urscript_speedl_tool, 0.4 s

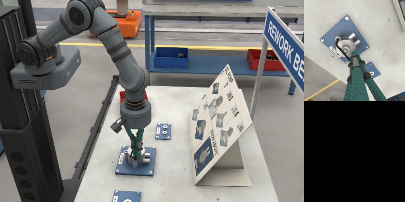R -55 720 833, 0 100 1, 100 0 1, 2. Camera 794, 0 52 85, 100 1 0

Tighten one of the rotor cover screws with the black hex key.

speedl(in_tool([0.139, -0.165, -0.001, 0.00, 0.00, -0.08]), a=5)
rq_move(255)
